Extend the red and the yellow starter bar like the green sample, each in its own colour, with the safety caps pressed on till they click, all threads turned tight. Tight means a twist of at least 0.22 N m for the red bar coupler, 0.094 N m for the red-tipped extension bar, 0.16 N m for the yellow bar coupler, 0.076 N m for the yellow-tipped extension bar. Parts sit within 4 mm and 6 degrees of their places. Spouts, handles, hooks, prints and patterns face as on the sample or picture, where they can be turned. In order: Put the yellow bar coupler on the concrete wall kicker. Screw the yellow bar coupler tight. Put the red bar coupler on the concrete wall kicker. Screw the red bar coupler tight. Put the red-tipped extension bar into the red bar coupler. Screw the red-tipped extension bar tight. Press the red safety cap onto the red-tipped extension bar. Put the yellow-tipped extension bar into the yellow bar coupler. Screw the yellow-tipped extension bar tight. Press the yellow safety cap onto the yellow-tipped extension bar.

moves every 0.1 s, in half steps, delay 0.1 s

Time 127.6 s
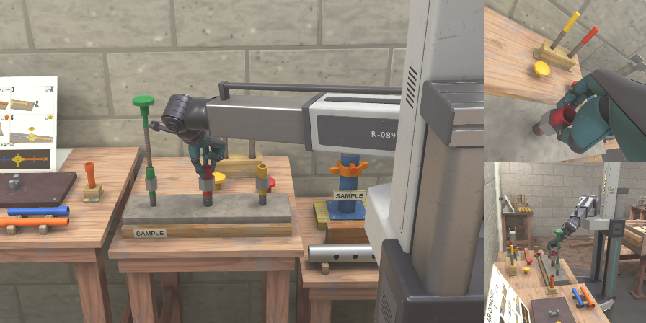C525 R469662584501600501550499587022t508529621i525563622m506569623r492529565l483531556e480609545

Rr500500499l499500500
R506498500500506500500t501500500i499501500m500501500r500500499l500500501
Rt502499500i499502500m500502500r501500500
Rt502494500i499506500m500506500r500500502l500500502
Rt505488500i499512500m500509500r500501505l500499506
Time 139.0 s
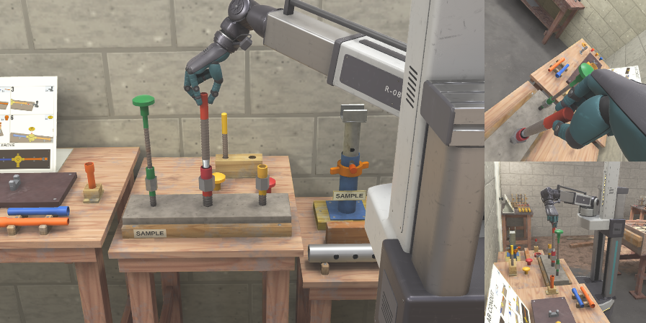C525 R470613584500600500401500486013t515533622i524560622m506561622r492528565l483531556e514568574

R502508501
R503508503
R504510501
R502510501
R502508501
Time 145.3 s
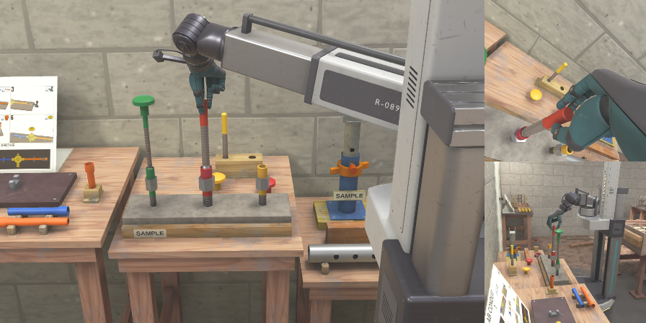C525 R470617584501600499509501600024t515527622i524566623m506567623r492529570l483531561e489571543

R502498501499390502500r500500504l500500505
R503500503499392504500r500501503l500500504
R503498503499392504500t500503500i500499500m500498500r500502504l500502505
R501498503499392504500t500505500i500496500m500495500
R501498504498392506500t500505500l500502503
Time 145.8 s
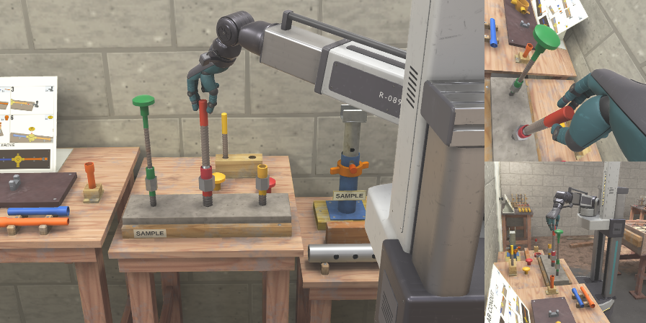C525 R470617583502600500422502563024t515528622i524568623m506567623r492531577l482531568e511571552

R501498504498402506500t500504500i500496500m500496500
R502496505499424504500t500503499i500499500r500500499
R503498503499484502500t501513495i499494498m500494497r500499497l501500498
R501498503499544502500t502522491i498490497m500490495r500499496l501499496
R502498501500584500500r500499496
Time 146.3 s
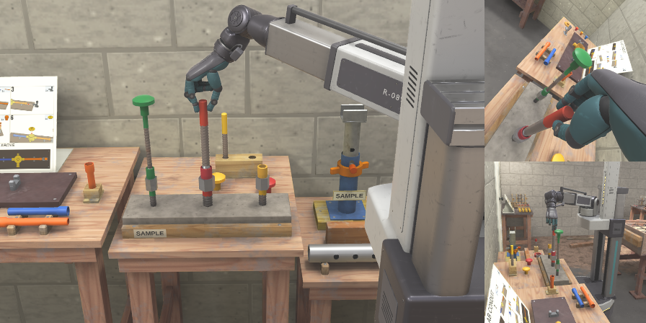C525 R470618584501600500401501516014t515533621i524563622m506562622r492531577l482532569e515571567

R500498500502600501500m499491496r500499496l501499496
R499498502502606501500i499491498r500499496l501499496
R499498502502608501500t503519492r500499496
R501498503503608499500t502517493m500492497r500499496l501500496
R501498504503608499500t502516494i498493498m500493497r500499496l501500496
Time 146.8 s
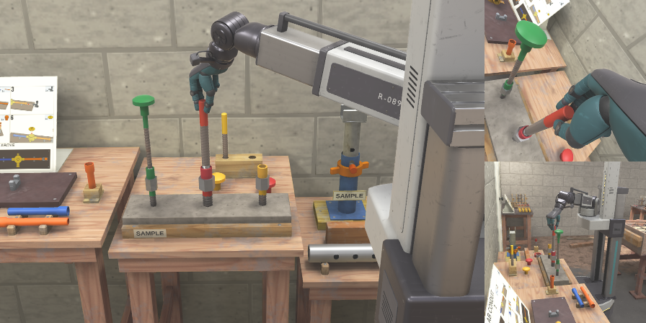C525 R470618583500600499453501588013t515534621i524562622m505561622r492529572l483531563e508572548

R501498504503608499500t502514495m500494498r500499496
R501496504503608499500t502512495i499495498m500495498r500499496l500500497
R501496504503608497500t502511496i500495499m500496499r500499496
R501498504501606496500t501508497i500497499m500497499r500500497
R501496503501596498500t500503499i499499500m500499500r500500501l500500501
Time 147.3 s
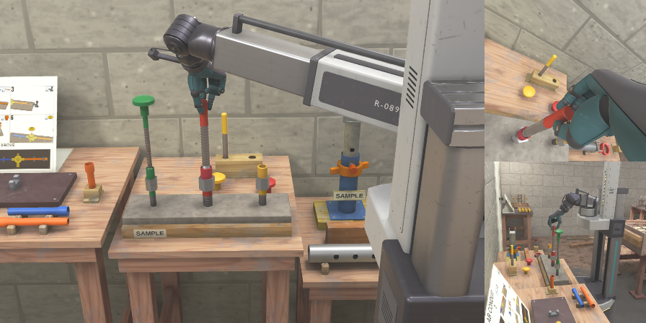C525 R470618583499600500547500589014t515533621i524562622m506561622r492528566l483531558e485571544

R501496503501580498500t500501500i499501500m500500499
R503496503501548498500t501500500m500501500
Rt501500500i500501500
R503498503498504499500t501500500i500502500m500501500
Rt500498499i500503500m500503500
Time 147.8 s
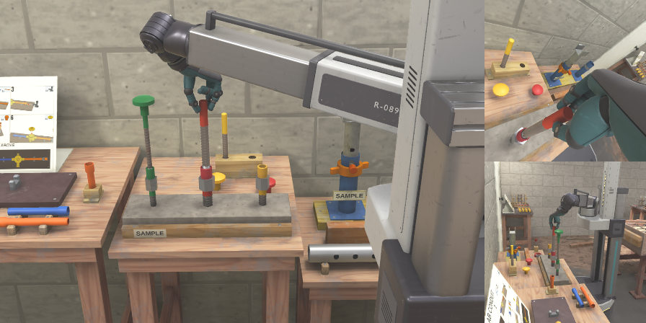C525 R470617583500600501582500557017t515531622i523564622m506562622r492528568l483531559e471571551

Rt500498499m500504500
R501500503t500498499i500501500
Ri500499500
R501500503t500498500i501500500m500501500r500500503l500500504
R501500503t500499501i501501501m500501501l500499506
Rm501502501r499503506l499501508
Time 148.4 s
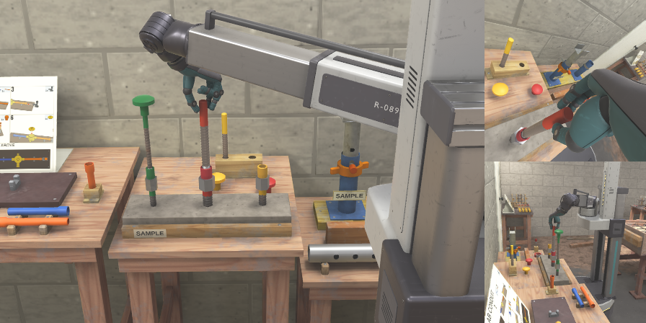C525 R470617584500600500582500557024t515528621i523566622m506567622r492528569l483530560e471571552

R501500503i500502500r499502506l500501505
Rr499502505l500501504
Rl500501504
R501500503500482500500r500501502l500501502
R501500503500452500500l500501502
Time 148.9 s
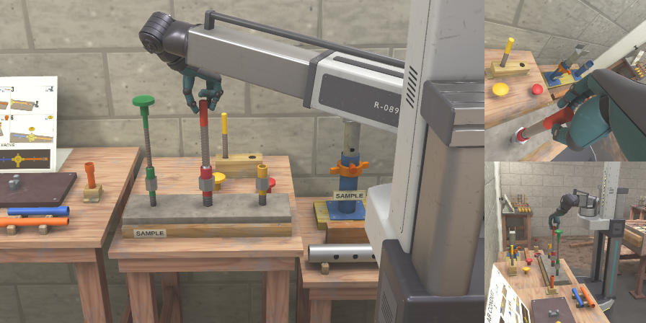C525 R470618584500600500581500558026t514527622i524568623m507568623r491531577l482531568e471571551

R504500501499424502500l500501502
R504498501499406502500
R503498503499396502500
R503500503499392502500
R504500501499392502500
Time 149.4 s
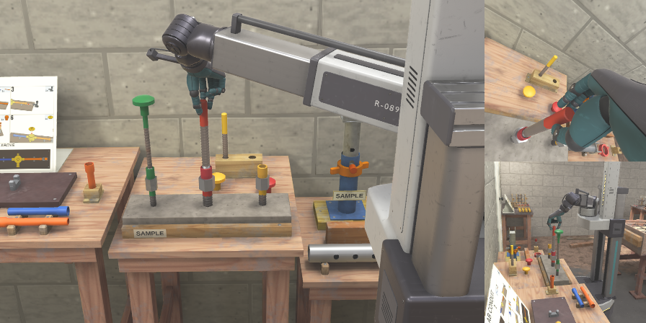C525 R470618584500600499527501596026t515527622i524568623m507568623r491531578l482532570e487571544

R504498501499392502500
R503498503499392502500
R503500503499392504500
R503500503499392504500t500504500i500499501m500495500
R503498503499392504500t500505500i500497500m500494500
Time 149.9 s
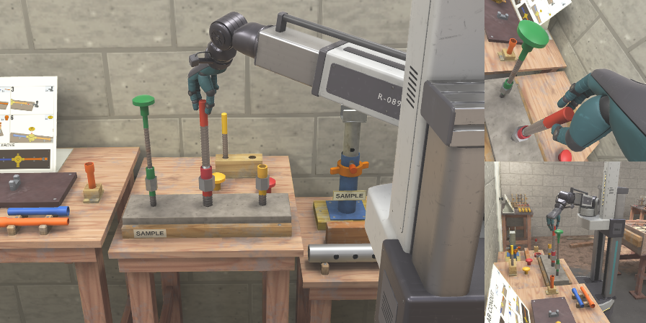C525 R470618583502600499435501576026t515527622i524568623m507568623r491531578l482532570e509572550

R501496504499398504500t500505500i500495500
R501498504497410503500t501503499m500498499
Rt501510497i499493499m499495498r500499497l501500499
R503500503499516502500t501518493i499491498m499492496r500499496l501499496
R504500501500568500500i499492498r500499496l502499496
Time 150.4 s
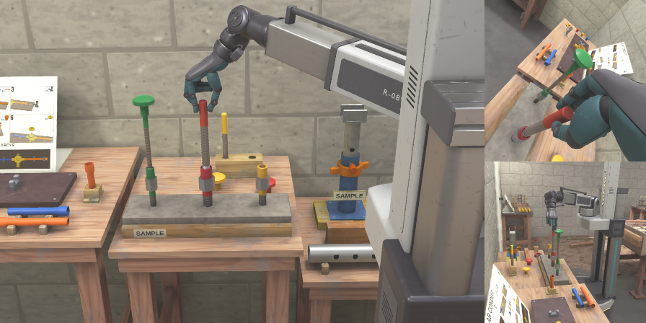C525 R470618584501600500400501508016t516531622i524563623m506562622r491531578l482532570e514572568

R502500501500594500500t501516494r500499496l502499496
R501498503500604500500t501514495m500494498r500499496l501500496
R499498502502608501500r500499496l501499496
R499498502503608499500r500499496l501499496
R501498503503608499500t502512496i499494499m500495498r500499496l501500496
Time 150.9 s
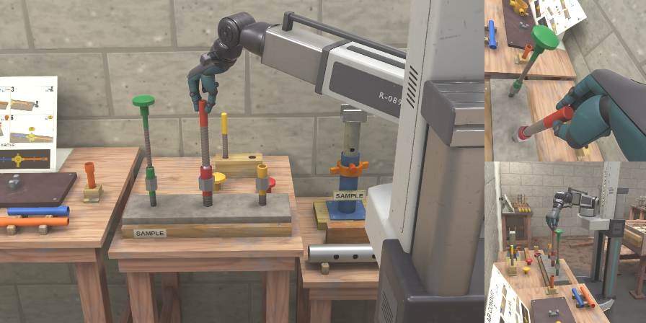C525 R470618583500600499436501577013t515533622i524561623m506561622r492530572l483531563e510572550

R501498504503608499500t502511496i499495499r500499496l500500497
R501498504503608499500t502510497m500496499r500499496
R501498503501608498500t502508497i499497499m500497499r500500496l500500498
R501498503501610498500t502506499i499499500m500498500l500501500
R501498503501602498500t501503499i500499500m500499500r500500499
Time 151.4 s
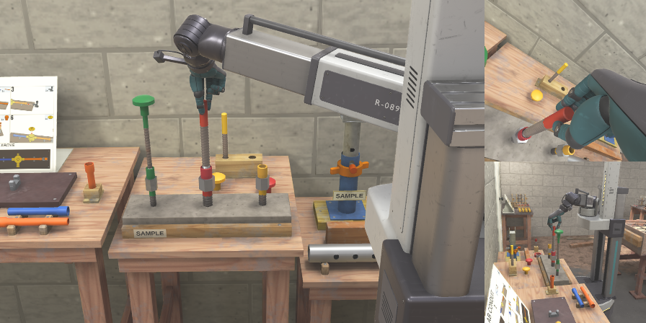C525 R470618583499600500528501596014t515532622i524561623m506561622r492528567l483530558e487572544

R501498503501590498500t499500500i500499500m500500499r500500502l500500501
R501498503499548497500i501500500
R501498504499486497500t500499500i500501500m500501500r500500501
R503498503498434499500m500501500
R503498503498406499500t501499500i500502500
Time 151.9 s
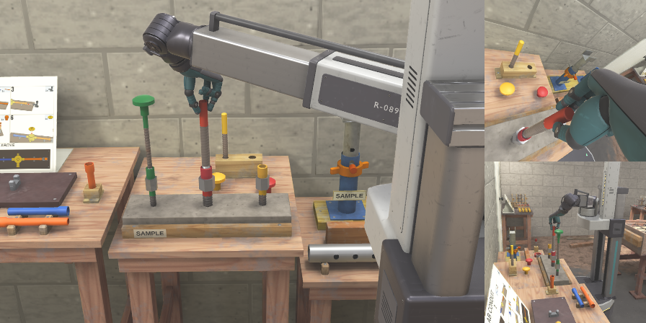C525 R470618584500600500572500569017t514530622i524562623m506562622r492528568l483531558e474572549

R503500503498396499500t500496500i500505500m500505500l500500501
R501500503499392502500i500506500m500505500r500501503l500499505
R502500501499392502500i500504500r500502505l500499506
R504500501499392502500t500499500r500502506l499501508
R503500503499392504500r499502506
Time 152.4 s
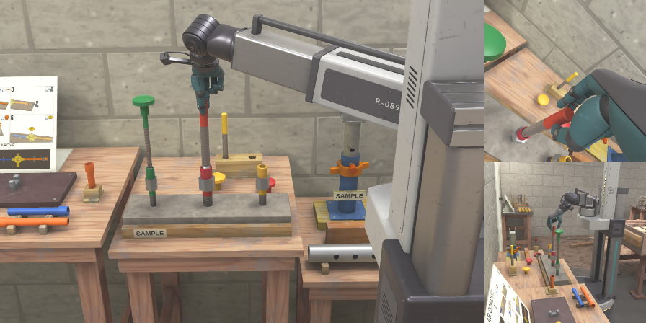C525 R470618584501600499488501599026t515526622i524568624m506567622r492529571l483530562e497572543

R503498503499392504500r499501503l500501504
R501498503499394504500t500505500i500494500m500498501r499501503l500502505
R501500503497392503500t500506500m500496501r500500502
R501500503497398503500m500496500
R503498503497410503500t501504499i499497500r500500499l500500501
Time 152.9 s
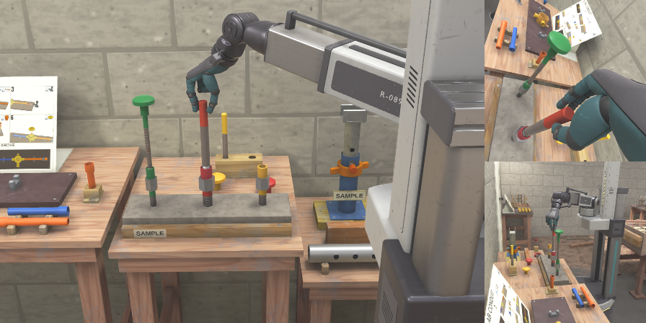C525 R470618583501600500407501537019t515530622i524563623m506565623r491531579l482532570e515572562

Rt501511496i499494499m500495498r500499496l501499498
R501500504497516501500t501517494i499491498m500493497l501499496
R501500503500568500500t500515494i499492498r500499496l502499496
R501498503500594500500t501514495i499492498r500499496l502500496
R501500503500604500500t501512496i499493499m500496499r500499496l502500496
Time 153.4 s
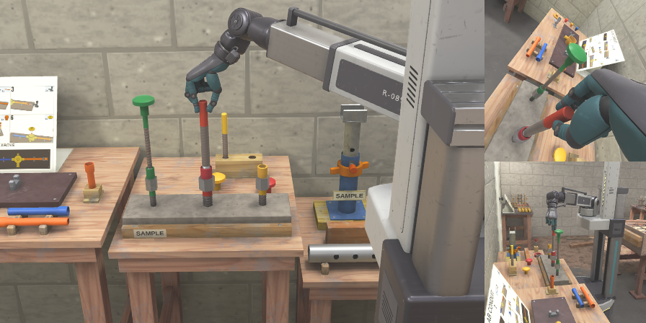C525 R470618583500600500405500531013t515533621i524561623m506561622r491531576l483531567e515572562

R501500503501606498500t502510497i499494499m500497499r500499496l501499496
R501498503503608499500t502509497i499495499r500499496l501499496
R501498503503608499500t502507498i499497499m500498499r500499496l500499496
R501498503503608499500t501505499i499498500m500499500r500499496l500500498
R501498504501608498500t501504499m499500500r500500497l500501501
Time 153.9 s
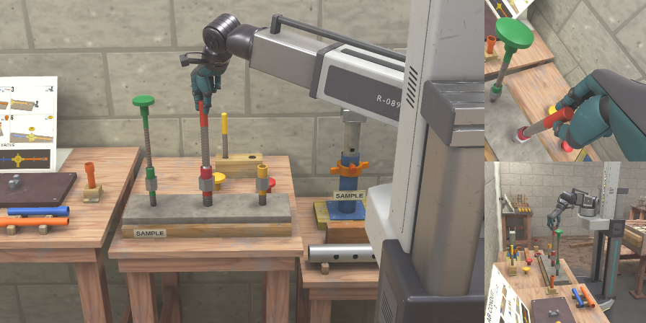C525 R470618583499600499470501596014t515532622i524561623m506562622r492529570l484530560e502572545

R501498503501608498500t501503499i499499500l500501503
R501500503501608496500m500501500r500501501l500501505
R501498503501602496500t501502500m501500500l500500502
R501498503499590497500t500501500i500499500r500499499l500499498
Rt500499500i501500500r500499498l500500498
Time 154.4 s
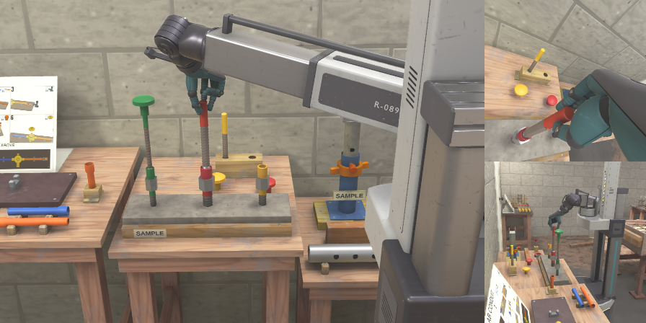C525 R470618584499600501562500579016t514531622i524561623m506563622r492530571l483531562e478572547

R501498503499486497500i500501500m500501500
R503500503498434499500t501499500
R503500503498406499500t501499500i500502500m500502500l501500500
R504500501498396499500t500495500i500505500m500505500r500500501
R502500501499392502500i500506500m500504500r500501503l500500502
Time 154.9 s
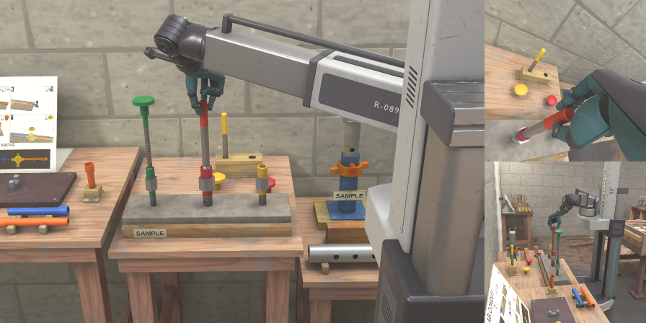C525 R470618584500600500546500589019t515529622i524562623m507564623r492529569l483531560e482572545

R502500501499392502500t500498500l499501505
R503498503499392502500r500501503l499501506
R503498503497392501500r499502505l499501505
R503500503497392503500l500501504
R501500503499392504500t500505500i500497500m500497500r500501504l500501506
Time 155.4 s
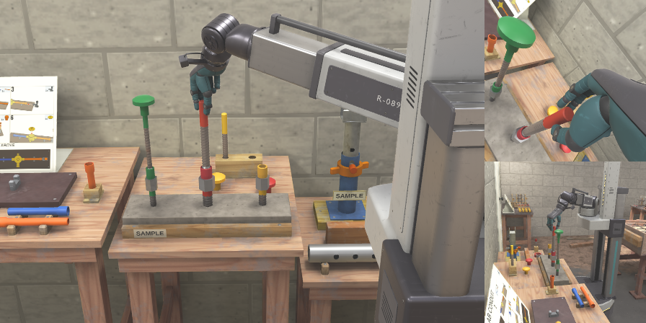C525 R470618583501600500452501587027t515526622i524568623m507568623r492530574l482531565e506572547

R501498503499392504500t500506500i500496500m500496500
R501498503497398503500t500506500i500496500m500496500
R503498503497408503500t500501499m499500500
R501498504497434503500t501508497i499497499m499497499r500500498l500500499
R501500504497468501500t501516493i499493498m499493497r500499496l501499497
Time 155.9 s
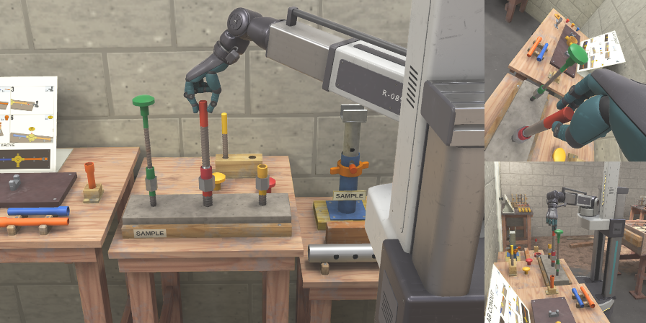C525 R470618583501600501401501514018t515531622i524564623m506564623r492531578l482532570e515572566

Rt502524490i498490497m500489496l502499496
Rt503528487i498488496m500489495r500499496l502499496
Rt503528487i498487496r500499496l502500496
R499498502500516500500m499489495r500499496l501499496
R499498502500546500500t502525489m499490496r500499496l501499496
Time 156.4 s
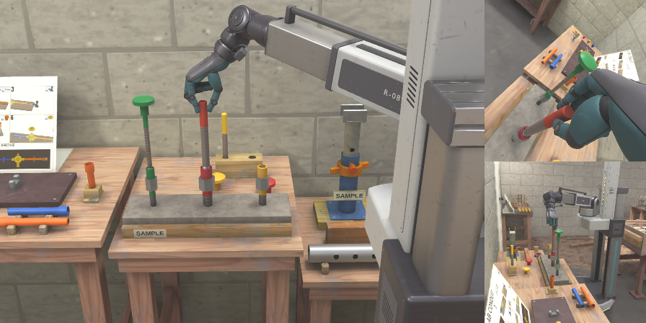C525 R470618584500600500400500502012t516534621i523562622m506560621r492530573l483531564e515572568

R501500503500576500500t502523490i499489497m500492497r500499496l501499496
R499500502500596500500t501520492i499491498m501494498r500499496
R499500502500606500500t501517493i499492498m501495498r500499496l500500498
R499500502502608501500t501515494i499494498m500496498r500499496l500501498
R499500504502608501500t501512496i499496499m500497499r500500496
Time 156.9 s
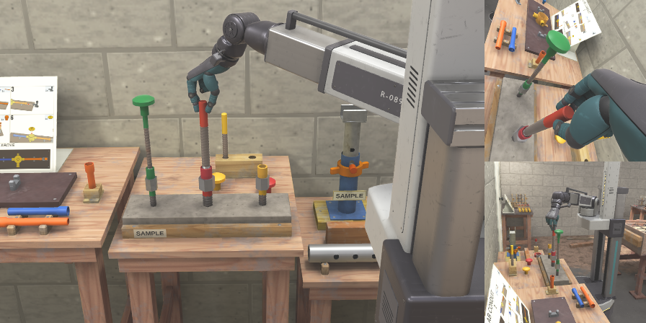C525 R470618583501600499422501563013t515534621i524562622m506561622r492528569l484530559e512572553

R499500504503608499500t501510497m500497499l500501499
R501500504501610498500t502511496r500500497l500501499
R501500504501610498500t502512496r500500497
R501500504503610499500
R501498504503608499500t502513495r499501498
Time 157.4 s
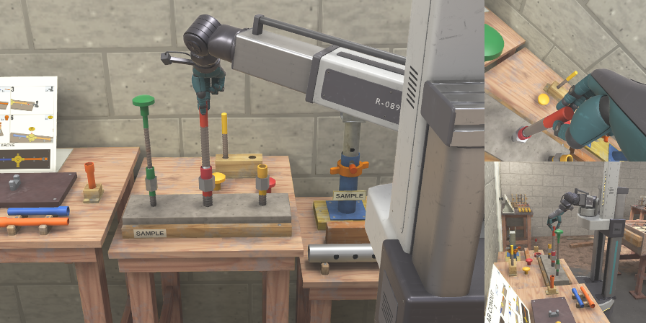C525 R470618583499600499519501598014t515533621i523562622m506561622r492528564l483531556e487572544

R501498504501602498500t501507498i500498499m500498499r500500499
R501498504499592497500t501500500i501500500m500499500r500500501
R501498504499550497500t500499500i500501500m500501500
R501498503499486497500
R503500503498434499500t501500500i499502500m500501500
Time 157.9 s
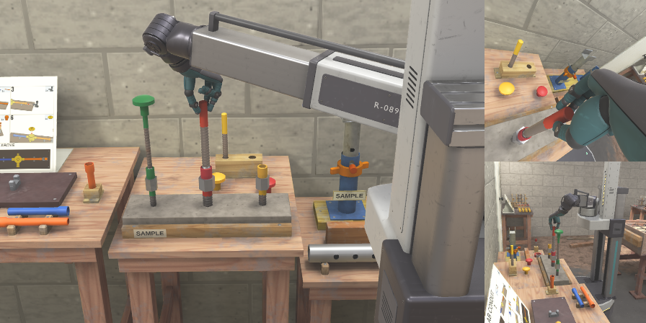C525 R470618584500600500576500565017t514531622i524563622m506562622r492528565l483531557e474572549

R503500503500406500500t501499500i500502500m500502500
R503500503499396502500t501497500i500503500m500504500
R503500503499392502500t500497499i500502500
R502500501499392502500t500497499i500500501m500502500
R502500501499394502500t500498500r500500503l500500503
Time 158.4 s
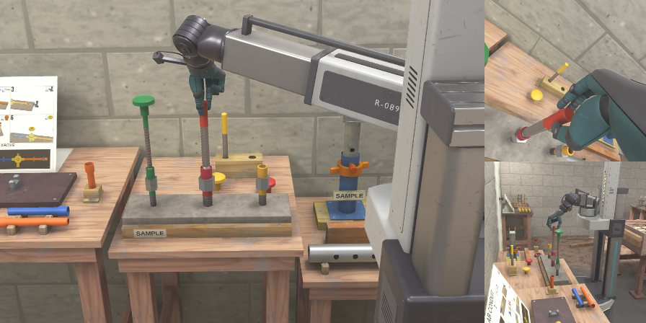C525 R470618584501600500498500600023t516528621i523566622m506566622r492528565l483531557e497572543

R501500503499394502500i500501500m500501500r500500505l499500505
R503498503497392503500i500502500r499502508l500500506
R503498503497392503500t500503501i500497500m500498501r499503510l500501512
R503498503497392503500t500505501m500497501l500501510
R501500503497398503500m500496500
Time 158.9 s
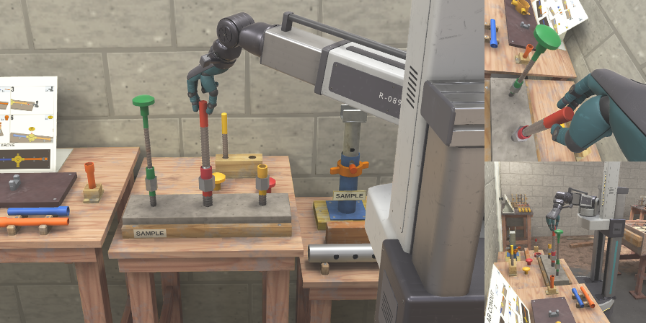C525 R470618583501600500422501562025t515527622i524566623m506567622r492530573l483531564e512572553

R501500503497410503500t500504499i500497500m500498500
Rt501512496i499493499m500494498r500499497l500500499
R501498503497516501500t501517494i499490498m499492497r500499496l501499496
R501500503498568499500t501515494i499492498l502499496
R502500501500594500500t501513495m500496498r500499496l502500496
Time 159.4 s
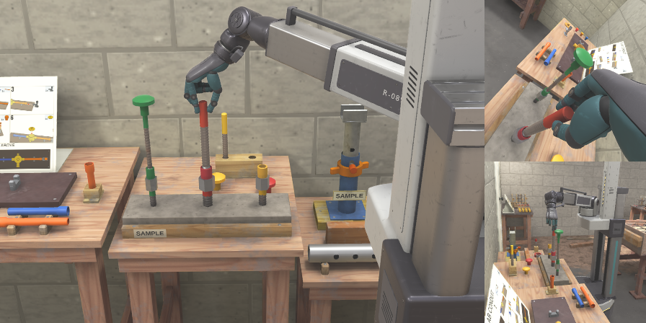C525 R470618584501600500403501523013t515532622i524561623m506561622r491531576l482531567e515572562

R501498503500604500500t501510497i499494499m500498500r500499496l502500496
R501498503502608501500t501508498i499495499r500499496l501499496
R501498503503608499500t502507498i499496499m500498500r500499496l501499496
R501500503503608499500t502506498i499497499m500499499r500499496l500500497
R501500503501608498500t502504499i499498500m500500499r500499496l500501499
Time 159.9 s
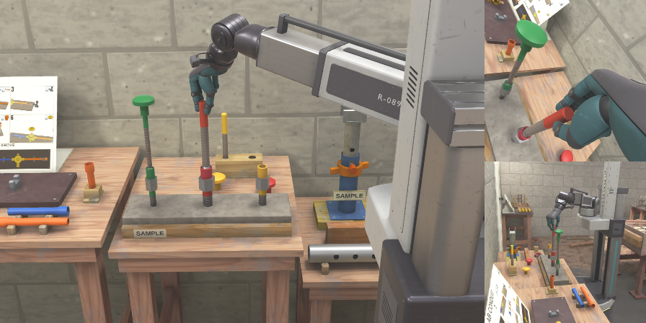C525 R470618583500600499461500592014t515532622i524561623m506561623r492529571l484530561e502572545

R501498503501610498500t502504499m500501500r500500498l500501502
R501498503501610498500t502503499r500501500l500501504
R501498503501608498500r500501501l500500505
R501498503501602498500t501502500i500499500l500500501
R501498503499590497500t500501500i501500500r500499498l500500498
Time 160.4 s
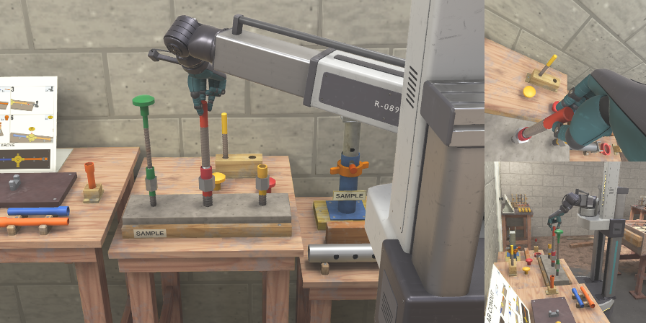C525 R470618584499600500547501588016t515531622i523561623m506562622r492530571l483531562e482572545

R501498503499548497500t500499500i500501500r500499498
R501498503499484497500m500501500
R502500501499434497500i499502500
R502500501498408499500t500499500m500502500
R501500503497396501500t500496500i500504500m500504500
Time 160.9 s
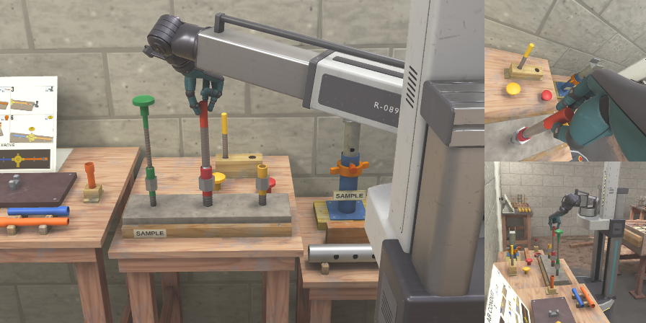C525 R470618584500600500561500579018t515530622i523562623m506563623r492529570l483531560e477572547

R503500503499392502500i500504500
R503500503499392502500i500504500r500501503l500500504
R503498503499392502500t500499500m500502500r499502504l500500505
R501498503499392502500r499502506l500500504
R504500501499392502500t500501500r500501503l500500502
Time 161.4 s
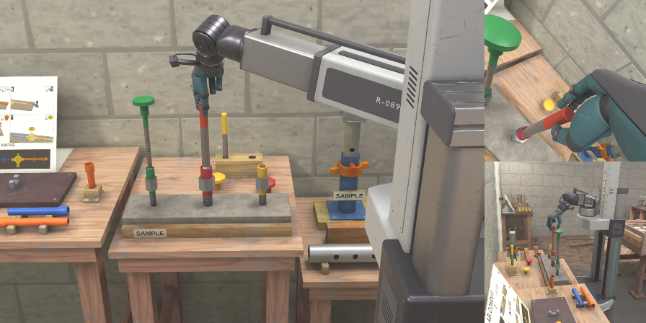C525 R470618584501600500469501595026t515526622i523567623m506567623r492530572l483531563e502572545

R503500503497392503500t500505500i501496500m500497500r500501504l499501506
R503500503497392503500t500506500i501495500m500496500
R501498503497398503500t500506500i500495500m500496500
R501498503497410503500t501504499m500499500l500501502
Rt501512496i499493499m500495498r500499497l501500499
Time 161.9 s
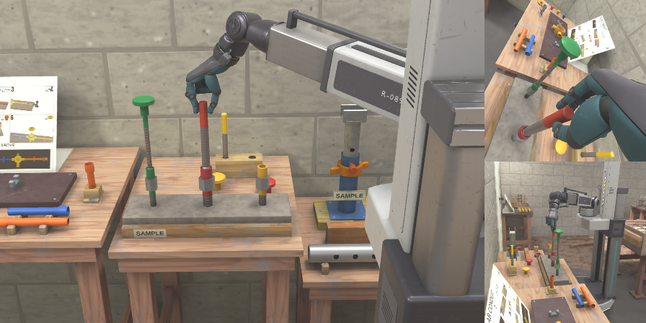C525 R470618583501600501404501530018t515531622i524563623m506564623r491531578l482532570e515572562

R501500504497514501500t502520492i498490497m500491496r500499496l502499496
R501500503500566500500t501518493m500492497r500499496
R501498503500594500500t501517494r500499496l502499496
R501498503500604500500i499491498m500495499r500499496l502500496
R501498503502608501500m500495498r500499496l501499496
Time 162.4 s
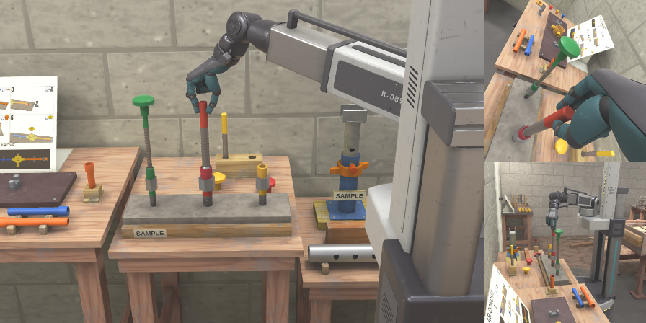C525 R470619583500600499417501555013t515533622i523561622m506561621r492530574l483531565e512573554

R501498503503608499500r500499496l501499496
R501500504503608499500t501513495i499493498m500496498r500499496l500500497
R501498504501608498500t501510497i499496499m500498499r500499496l500500497
R501498503501610498500t502507498i499497500m500499500r500499496
R501498503501610498500t502505498i499499499m499500500r500500496l500501499
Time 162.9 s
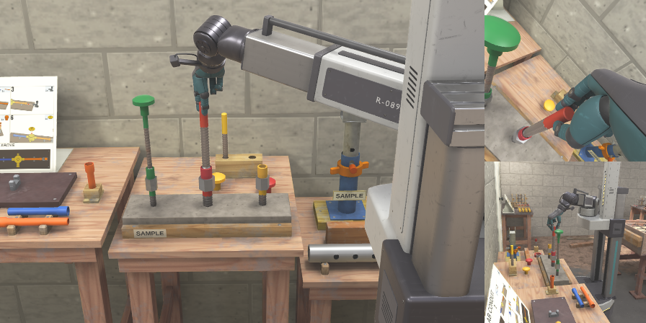C525 R470619583499600499499501600014t514532622i524560622m506562622r492529569l483530559e492572543

R501498503501608498500t502504499r500501498l500501502
R501498503501602498500t501502499i500499500m500499500r500501500l500500501
R501498503499590496500t499500500i500499500m501500500r500500501l500499500
R501498503499564496500i501500500
R501498503499532497500t500499500i500501500m500501500
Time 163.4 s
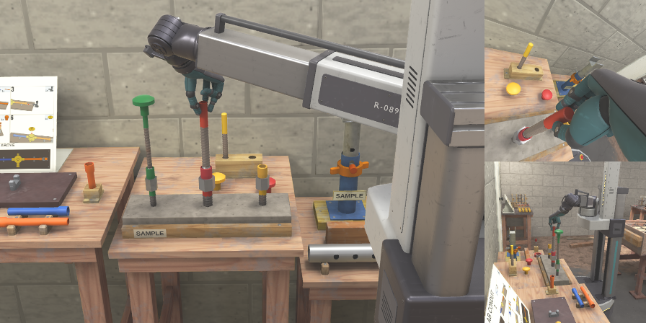C525 R470619584499600501577500564016t514531622i524561623m506562622r492529568l483530559e472572551

Rm500501500
Rt501499500i500502501m500501500
Rt500496500i500505500m500505500r500500501l500500501
Rt500496500i500506500r500500503l500501505
Ri500505500
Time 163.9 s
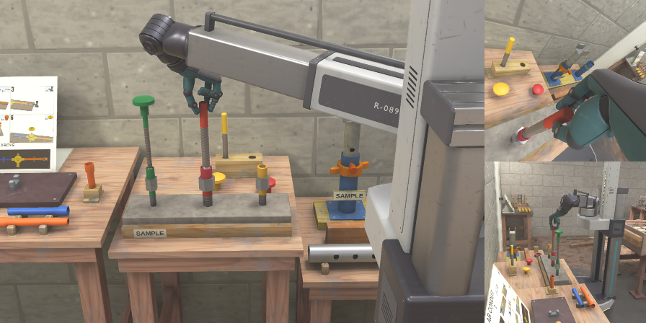C525 R470618583500600500582500557020t514529622i524564623m507565622r492529568l483530558e470572552

Rt501499500r500501503l500502508
R503500503500484500500r500501503
R503500503499454502500r499501503l500501503
R504500501499424502500r499501503l500501502
R504498501500404500500r499501503l500501502
